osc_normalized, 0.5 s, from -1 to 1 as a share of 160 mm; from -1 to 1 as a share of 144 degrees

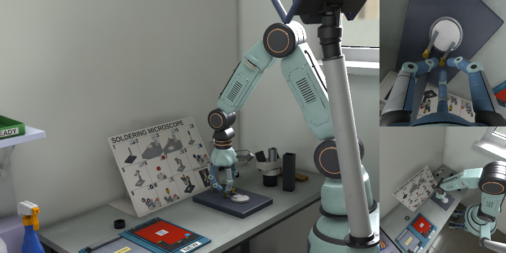R 345 -88 62, -2 -3 -100, 40 92 -3, 21, tips 0 -18 147, 16 9 146, -16 9 146. Base. Camera -146 1405 673, 37 -90 -24, -93 -37 -4

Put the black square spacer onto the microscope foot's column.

[0.000, 0.000, 0.054, 0.000, 0.000, 0.000, 0.70, 0.000, 0.000, 0.000, 0.000, 0.000, 0.000, 0.000, 0.000, 0.000, 0.000, 0.000, 0.000]
